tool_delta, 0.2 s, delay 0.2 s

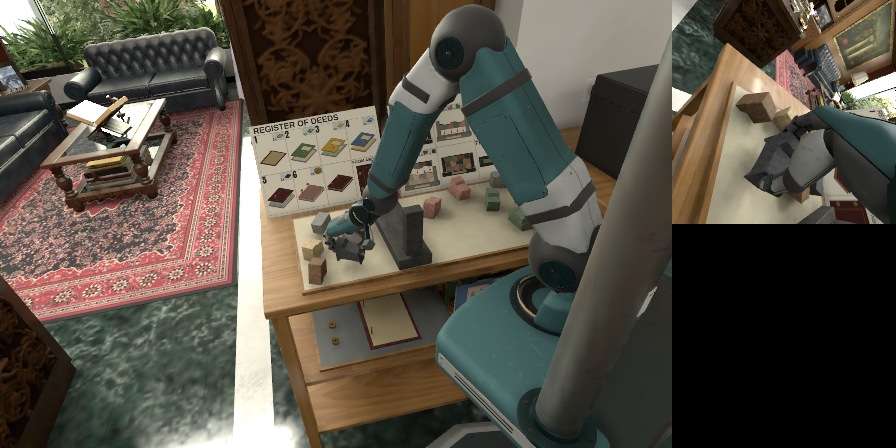R -40 658 789, 12 96 25, -91 0 41, 60, tips 16 8 124, 24 82 126, 7 84 126. Base. Camera 733, -6 59 81, 99 11 0

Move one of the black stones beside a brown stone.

R509526523499500498485t500515499i499491500m500491499 B500500500
